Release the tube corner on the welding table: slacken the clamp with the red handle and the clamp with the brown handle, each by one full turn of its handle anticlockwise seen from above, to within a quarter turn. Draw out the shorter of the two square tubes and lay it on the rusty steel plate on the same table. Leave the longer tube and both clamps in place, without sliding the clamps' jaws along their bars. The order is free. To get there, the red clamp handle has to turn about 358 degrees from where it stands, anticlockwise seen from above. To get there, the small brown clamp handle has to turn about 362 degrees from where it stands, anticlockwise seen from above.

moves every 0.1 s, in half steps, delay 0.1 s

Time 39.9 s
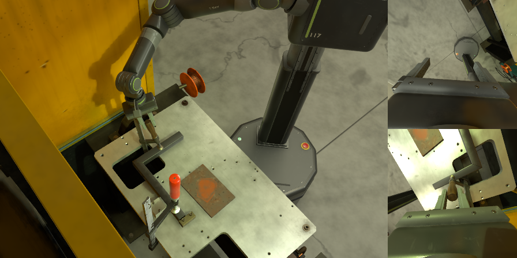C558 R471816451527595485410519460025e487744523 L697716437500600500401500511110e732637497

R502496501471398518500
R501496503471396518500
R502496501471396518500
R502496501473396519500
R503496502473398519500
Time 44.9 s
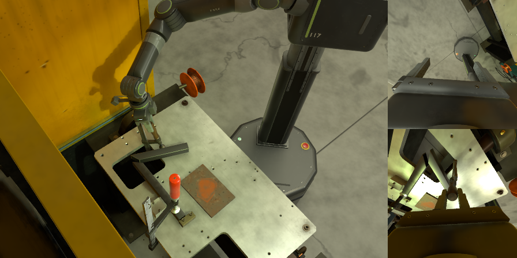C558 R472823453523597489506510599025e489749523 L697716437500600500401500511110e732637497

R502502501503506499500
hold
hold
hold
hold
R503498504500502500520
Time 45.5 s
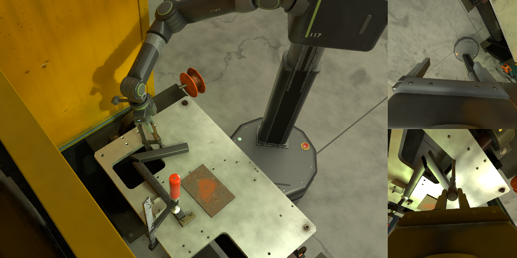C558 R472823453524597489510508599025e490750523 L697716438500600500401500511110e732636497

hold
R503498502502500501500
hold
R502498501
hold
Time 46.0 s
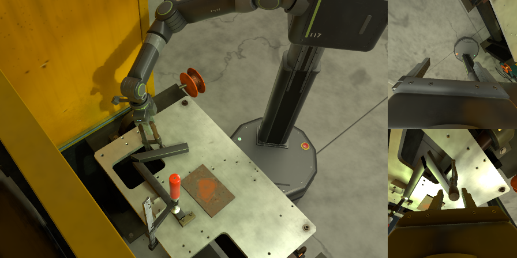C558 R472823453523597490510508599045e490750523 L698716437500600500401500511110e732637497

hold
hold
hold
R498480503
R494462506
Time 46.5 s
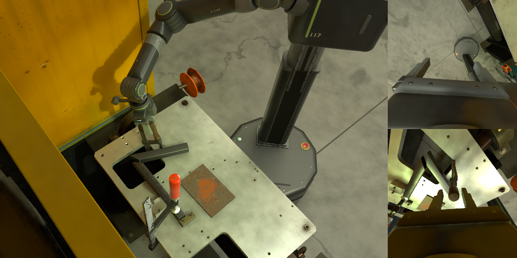C558 R472823453523597490510508599045e490750522 L697716437500600500401500511110e732636497

R496454507499498502500
R502456505500496504500
R521468503503488511500
R544484499505480519507
R557504497504474530500
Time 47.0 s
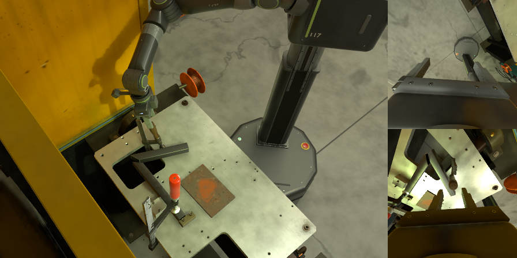C558 R474813454517598493503507600045e486741526 L697716438500600500401500511110e732637497

R562520496501470535511
R555530492497474537500
R545536486493480537515
R536542486492484535500
R531546485495490534500
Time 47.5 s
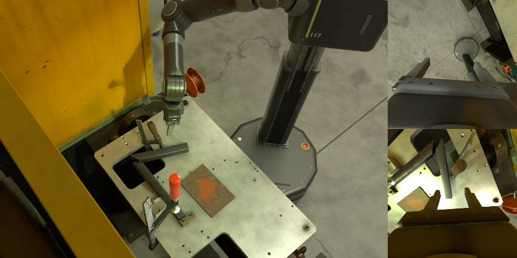C558 R488821452486598490478506597060e495756530 L698716438500600500401500511110e732636497

R531548485496494532500
R533550486499496530500
R533546491500498528500
R529536493501500523503
R522522494499500518500
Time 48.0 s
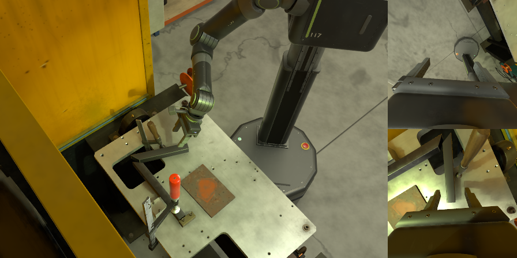C558 R497834448460591487472502596060e520782529 L698716437500600500401500511110e732636497

R515512494498500512500
R507506499498500508500
R502502501
R500500500499500502500
R500500500
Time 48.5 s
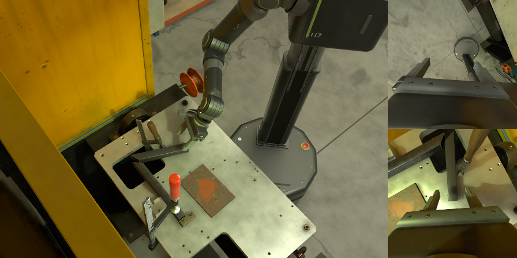C558 R499837447452587486472500596063e531788528 L698716438500600500401500511110e732636497

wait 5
R499500502
hold
hold
hold
R493512501
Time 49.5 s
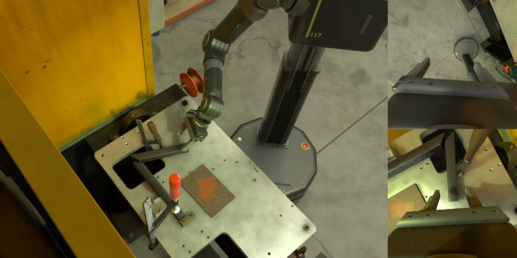C558 R499837447452586485472501596063e532788528 L698716437500600500401500511110e732636497

R488526498
R484530496
R481532496
R483532497
R485530498
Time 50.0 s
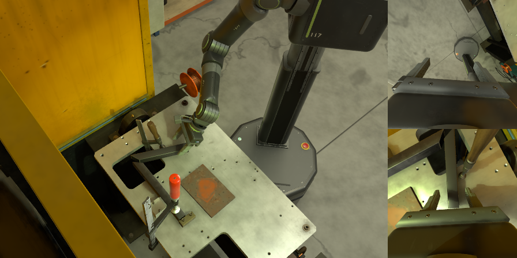C558 R495845446452587486472500596063e531788526 L698716437500600500401500511110e732636497

R485528498500500500500
R486524497
R489518499
R493514501
R496506500500500500500
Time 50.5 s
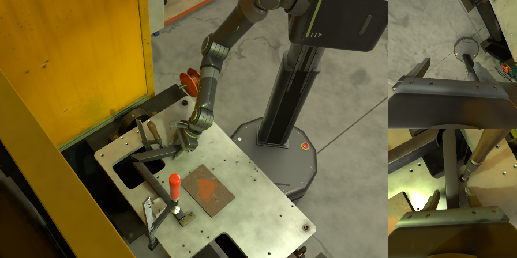C558 R491852444452587486472500596063e531789523 L698716437500600500401500511110e732636497

R499500502
hold
R501498503500500500460
R501498503500500500460
R501498503500500500460
hold
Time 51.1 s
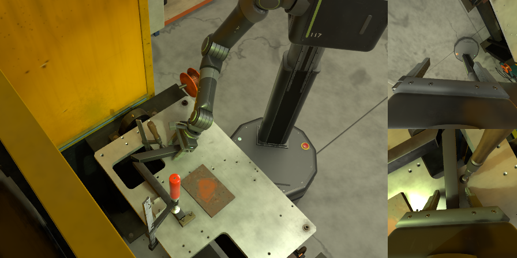C558 R491852444452587486472500596058e531789522 L698716437500600500401500511110e732636497

R500500500500500500460
R500500500500500500464
hold
hold
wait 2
R511494504
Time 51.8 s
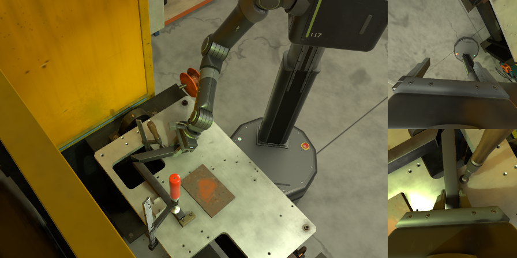C558 R491852444452587486472500596030e531789522 L698716438500600500401500511110e732636497

R522490506
R528484504
R533480502
R539478499
R542476494499504502500
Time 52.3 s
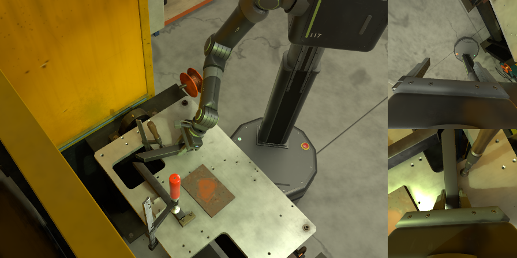C558 R497850445453587486472500596030e534790524 L698716437500600500401500511110e732636498

R551470487499508502500
R559464476499512502500
R570460466499518502500
R577460456500522500500
R578470443500526500500
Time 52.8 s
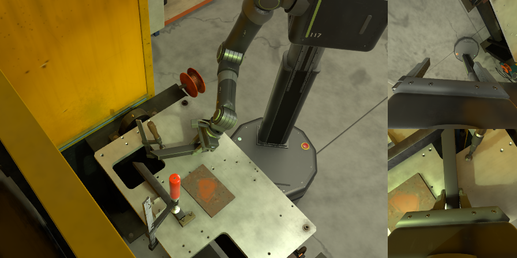C558 R512842440451587491482500598030e548795518 L698716437500600500401500511110e732636497

R572484428500528500500
R559494419500526500500
R547500412500524500500
R535506409499524502500
R523508414499522502500
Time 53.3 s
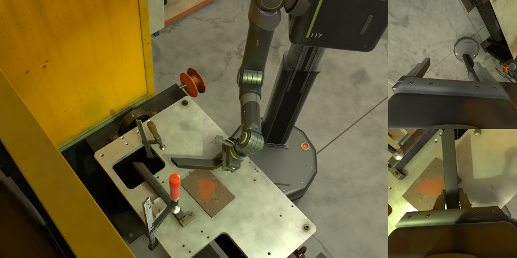C558 R531838420451587504507499600030e563795491 L698716437500600500401500511110e732636498

R514508430499516502500
R508506449499510502500
R502502476
R500496496498502499500
hold
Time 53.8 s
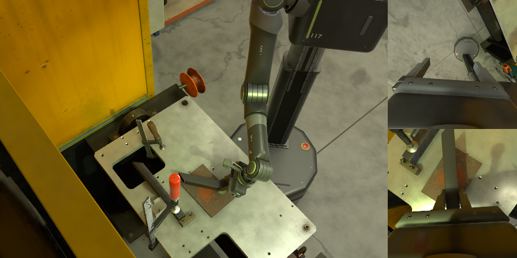C558 R536841402451587511521500598030e564788470 L698716437500600500401500511110e732637498

R498496503
R499498502501500503500
hold
R499502502
R498508503
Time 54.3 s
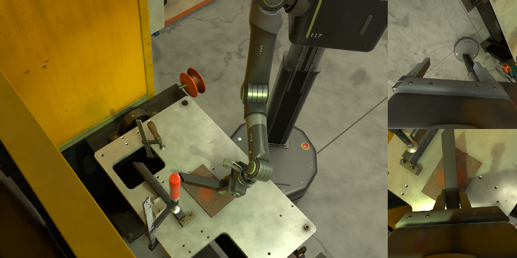C558 R536841403451587511522500598030e564787470 L698716437500600500401500511110e732637498

R498516503
R499522502501498503500
R497522501
R497518501499500502500
R499514502
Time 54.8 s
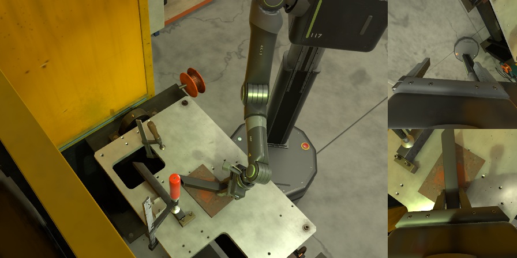C558 R535847402451586511521500598030e564787469 L698716437500600500401500511110e732637498

R499510502
R499506502500500500528
R499502502
hold
hold
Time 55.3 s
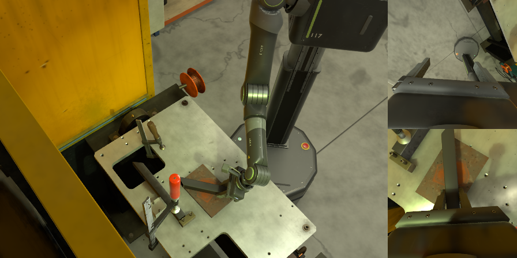C558 R535850402451586511521500598030e563787468 L698716437500600500401500511110e732637498

hold
hold
hold
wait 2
R493476505
R488452505497504501500
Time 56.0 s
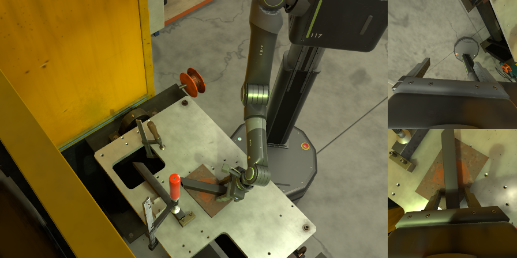C558 R535850402451586511521500598058e564787468 L698716437500600500401500511110e732637498

R480442503485528503500
R473438499469554503500
R468436491458574502500
R464436487452586500500
R461432480451590498500
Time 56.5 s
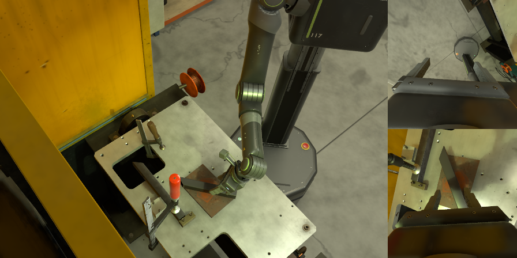C558 R530834401454588510555520581058e558787469 L698716437500600500401500511110e732637498

R463428477452592496500
R464426475453594494500
R465422473454594492500
R465420473457594492500
R466420474457596490500
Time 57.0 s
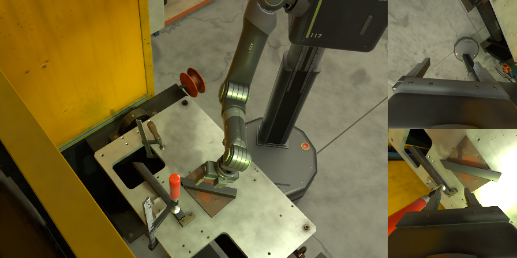C558 R520814394465594504594535495058e542780463 L698716437500600500401500511110e732637498

R467420472461598487500
R467420472465598485500
R467426477468598484500
R467432481473600483500
R466438488476602482500
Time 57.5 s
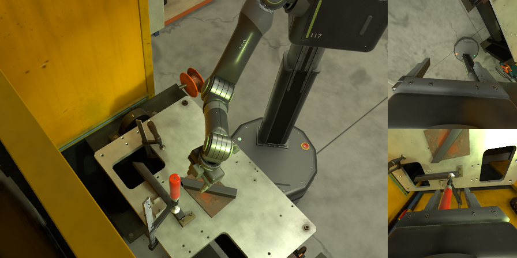C558 R511793386478598496549508413058e527767456 L698716437500600500401500511110e732637498

R465446492478602483500
R465456497482602483500
R467462502485600482500
R468470507488594484500
R474478510492584486500
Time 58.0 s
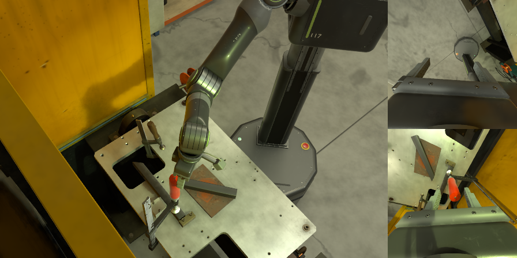C558 R501779383491599493454490412058e516754453 L698716437500600500401500511110e732637498

R481486510494564490500
R488492509497544494500
R493494508499524497500
R497496505501510498500
R501496503500504500500
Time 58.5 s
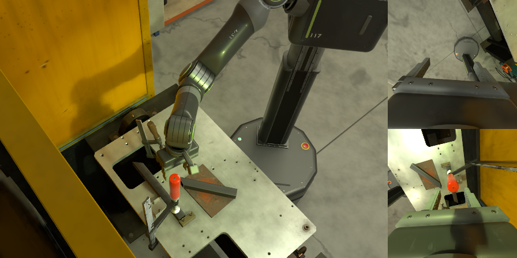C558 R496776385496600493415493449058e511750455 L698716437500600500401500511110e732637498

hold
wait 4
R503498504
hold
hold
hold
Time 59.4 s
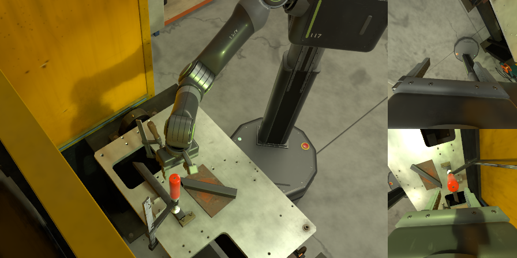C558 R496775385496600493414493450058e511750455 L698716437500600500401500511110e732637498

R502508501502508497500
R500520500506516494500
R498530499508518493500
R498536499508516493500
R499540502505512496500
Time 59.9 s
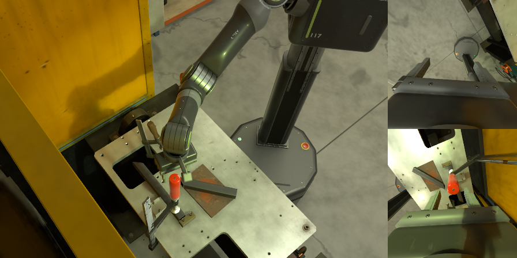C558 R495781384500600498409499460058e512750453 L698716437500600500401500511110e732637498

R501538503
R501534503
R500530504
R501524503
R501516503
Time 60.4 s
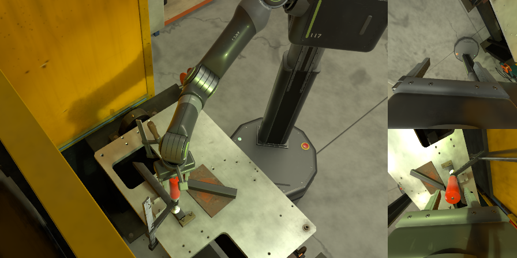C558 R495791384501600500407501463058e514753453 L698716438500600500401500511110e732637498

R501508503
hold
hold
R503498504500500500460
R503498504500500500460
R501498503500500500460
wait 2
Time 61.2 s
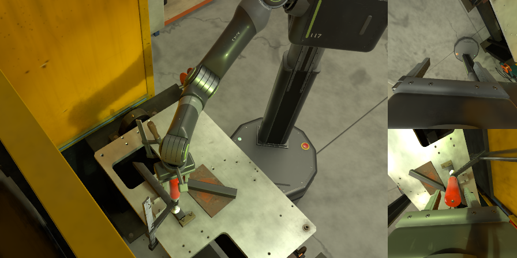C558 R495793384501600500407501463058e515754453 L698716437500600500401500511110e732637498

hold
hold
hold
R503498504499500502460
R503498502500498500465
hold
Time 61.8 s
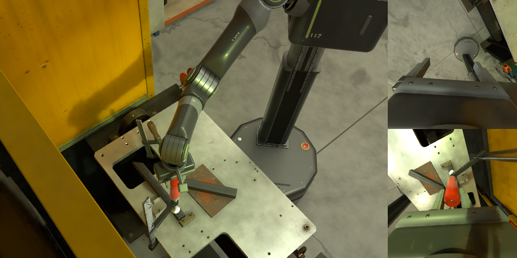C558 R495793384500600500407500463035e515754453 L698716437500600500401500511110e732637498

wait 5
R503498504500500500500
hold
hold
R503498502500454500500
R503498502499408502500
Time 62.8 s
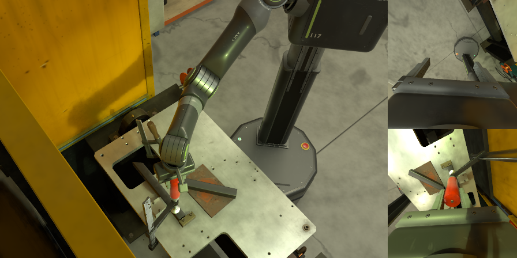C558 R495793384501600500409500458035e515754453 L698716437500600500401500511110e732637498

R503498502499390502500
R503498502499388502500
R503498502499390502500
R505498503497392501500
R504498505497392501500
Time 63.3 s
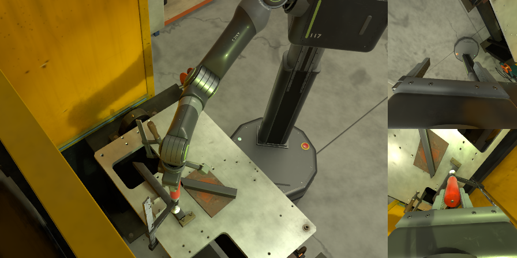C558 R495793384500600500489500401034e515753453 L697716437500600500401500511110e732637498

R504498505498390499500
R504498505498390499500
R505498503497392501500
R505498503497392501500
R504498505498390499500
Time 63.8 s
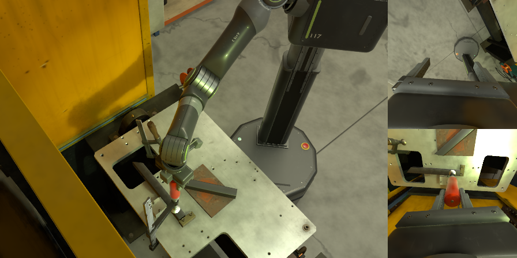C558 R495793384500600500580500440034e515754453 L697716437500600500401500511110e733637498

R504498505498390499500
R504498505500392500500
R504498505500392500500
R503498506500392500500
R503498506500392500500
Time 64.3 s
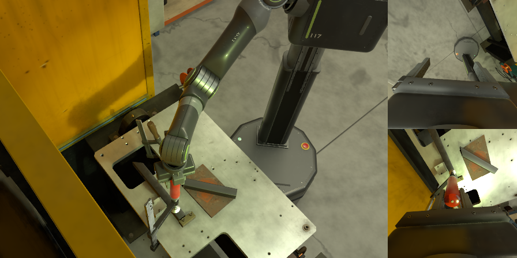C558 R495793384500600500592500540034e515753453 L697716437500600500401500511110e733637498

R502498505500392500500
R502498505499392502500
R503498504499390502500
R503498504499390502500
R503498504499392502500
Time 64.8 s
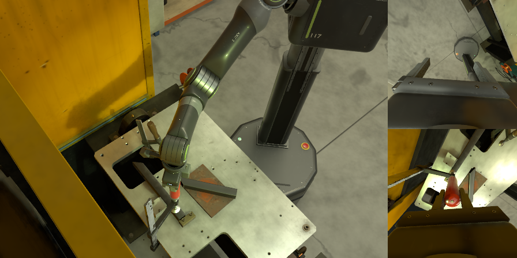C558 R495793384501600500512500599034e515753453 L698716437500600500401500511110e733637498

R503498504497392501500
R503498504497392501500
R501498503497392501500
R503498504497398501500
R503498504498436499500
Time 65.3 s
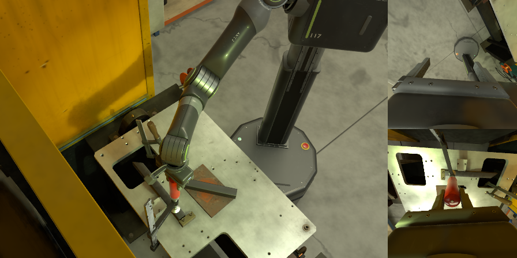C558 R495793384500600500421500561034e515753453 L697716437500600500401500511110e732637498

hold
hold
R503498504500500500500
hold
hold
R504498505500500500528
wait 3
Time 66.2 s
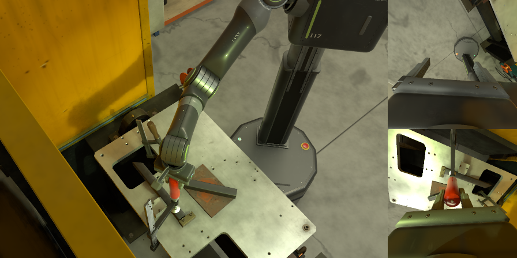C558 R495793384500600500411500545034e515753453 L697716437500600500401500511110e733637498

hold
hold
hold
hold
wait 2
R500496500
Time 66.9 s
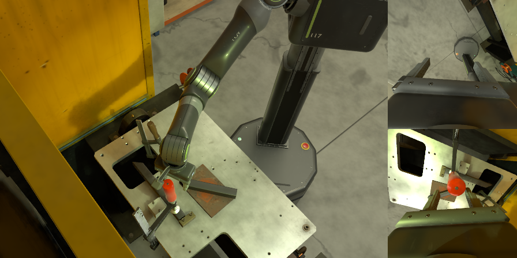C558 R495793384501600500411500545062e515754453 L698716438500600500401500511110e732637498

R500482500
R501466503
R502452505
R502446505497500501500
R504446509493494505500
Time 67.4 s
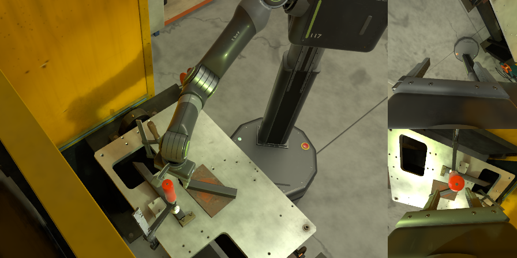C558 R495787384501600500411500545062e514751452 L698716437500600500401500511110e732637498

R509452517488488509500
R511466522483486514500
R514478524481484514500
R514486524480482516500
R514488524480484516500
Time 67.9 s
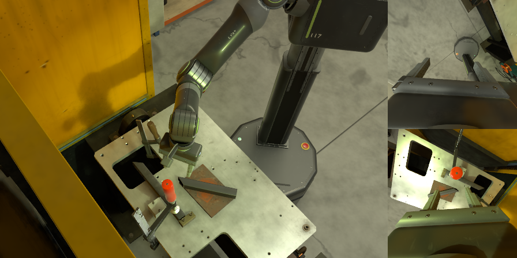C558 R497776388492599486407497535062e509755461 L698716437500600500401500511110e732637498

R515490522481486514500
R513494521482486515500
R511496518486488513500
R508496514491492509500
R504498509494496506500
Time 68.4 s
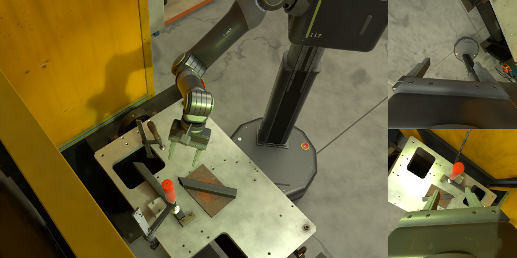C558 R501774393481592467403489523062e505761474 L698716438500600500401500511110e732637498

R503498504
hold
hold
hold
hold
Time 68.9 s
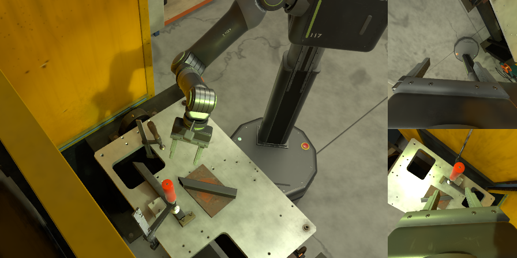C558 R501773394479591464403487522062e504762476 L698716437500600500401500511110e732637498

hold
hold
hold
hold
hold
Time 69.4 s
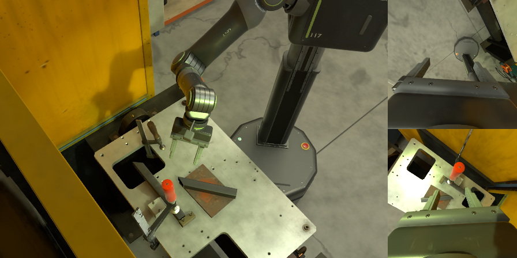C558 R501773394479591464403487522062e504761476 L698716437500600500401500511110e732637498

hold
hold
hold
hold
hold
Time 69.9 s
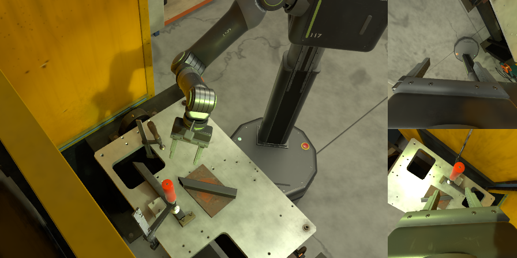C558 R501773394479591464403487522062e504761476 L698716437500600500401500511110e732637498

done
